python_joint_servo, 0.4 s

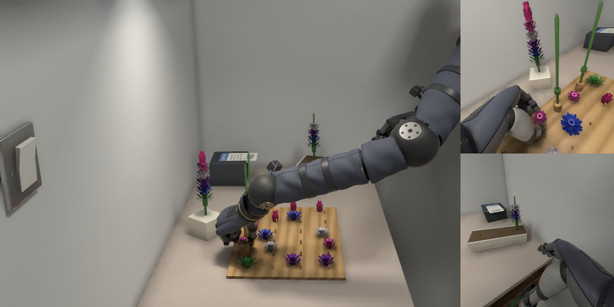R joints -33 18 -24 135 -29 -60 85, 335 -147 104, 34 37 -86, 78 -63 3, 96, tips 15 -12 123, 21 106 124, 4 106 125, -13 107 122, -28 104 102. L joints 30 41 -28 49 92 -46 -28, 594 400 27, -3 -42 -91, -100 7 0, 12, tips 15 -27 124, 16 -65 125, 6 -43 68, -10 -40 60, -21 -39 54. Torso joints 773. Camera 115 1601 652, 36 -88 -30, -93 -37 -5
right.servo_j([-0.579, 0.311, -0.421, 2.362, -0.514, -1.052, 1.480])
right.gripper.move(0.096)
right.move_thumb(0.015, -0.012, 0.123)
right.move_index(0.021, 0.106, 0.124)
right.move_middle(0.004, 0.106, 0.125)
right.move_ring(-0.013, 0.107, 0.122)
right.move_little(-0.028, 0.104, 0.102)
left.servo_j([0.522, 0.723, -0.488, 0.854, 1.607, -0.807, -0.487])
left.gripper.move(0.012)
left.move_thumb(0.015, -0.027, 0.124)
left.move_index(0.016, -0.065, 0.125)
left.move_middle(0.006, -0.043, 0.068)
left.move_ring(-0.010, -0.040, 0.060)
left.move_little(-0.021, -0.039, 0.054)
torso.move(0.773)

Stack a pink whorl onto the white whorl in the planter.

left.servo_j([0.506, 0.822, -0.497, 1.046, 1.559, -0.837, -0.302])
left.gripper.move(0.000)
left.move_thumb(0.016, -0.039, 0.121)
left.move_index(0.017, -0.055, 0.122)
left.move_middle(0.006, -0.043, 0.064)
left.move_ring(-0.010, -0.041, 0.056)
left.move_little(-0.021, -0.040, 0.052)
